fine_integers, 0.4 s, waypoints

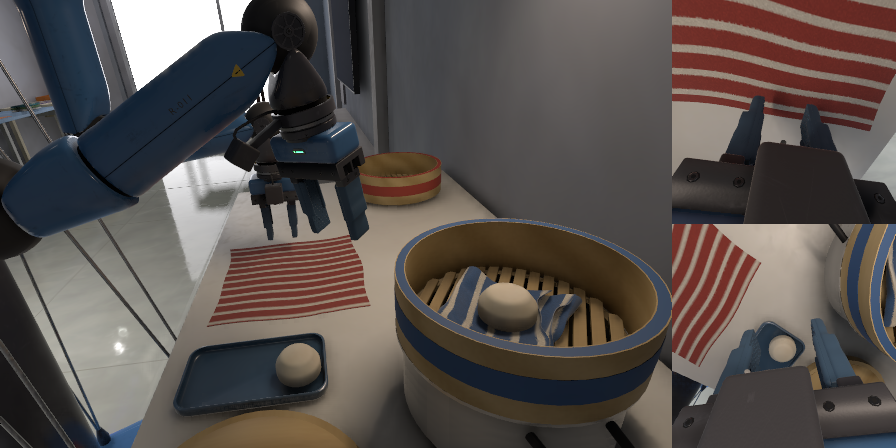R 501 -71 184, 17 7 -98, 77 -64 9, 53. L 377 216 44, 0 0 -100, -100 -7 0, 39. Base. Camera 512 -518 390, -3 91 -42, 100 -1 -9
50108,-7090,18391,28155,13333,2938,5317,37709,21618,4403,22956,-21403,-36,3903,0,0,0

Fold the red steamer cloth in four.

44388,-2896,10958,25078,18947,584,4866,37769,21631,4366,22952,-21400,-39,3903,8,-7,1
